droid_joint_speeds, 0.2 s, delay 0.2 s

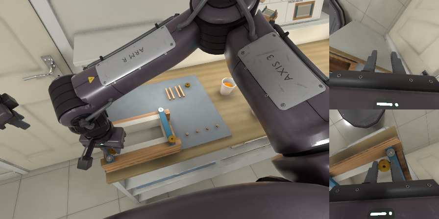R joints 108 -5 -110 99 -66 13 -149, 370 91 149, 2 0 -100, 30 95 1, 27. L joints 110 63 -111 95 -77 3 63, 527 361 200, 17 0 -99, 85 51 14, 32. Torso joints 815. Base. Head -16 54. Camera 127 -16 656, 56 -17 -81, -28 -96 0

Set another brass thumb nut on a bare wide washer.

[0.00, -0.07, -0.02, -0.07, -0.01, 0.05, -0.07, 0.79, 0.00, 0.00, 0.00, 0.00, 0.00, 0.00, 0.00, 0.71, 0.000, 0.000, 0.000, 0.00, 0.00, 0.00]
